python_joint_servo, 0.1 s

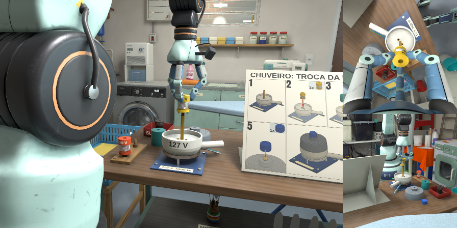R joints -11 2 113 -2 55 -122, 381 70 989, 1 0 -100, -70 72 0, 28, tips 0 -21 145, 20 12 145, -18 12 145. Torso joints 208. Base. Camera -176 -263 1079, 81 54 -21, 56 -83 2
arm.servo_j([-0.185, 0.041, 1.968, -0.043, 0.952, -2.137])
arm.gripper.move(0.028)
arm.move_thumb(0.000, -0.021, 0.145)
arm.move_index(0.020, 0.012, 0.145)
arm.move_middle(-0.018, 0.012, 0.145)
torso.move(0.208)
base.move(0.000, 0.000, 0.000)

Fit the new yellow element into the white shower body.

arm.servo_j([-0.183, 0.064, 1.992, -0.044, 0.904, -2.127])
arm.gripper.move(0.013)
arm.move_thumb(0.000, 0.011, 0.124)
arm.move_index(-0.020, -0.011, 0.110)
arm.move_middle(0.021, -0.014, 0.111)
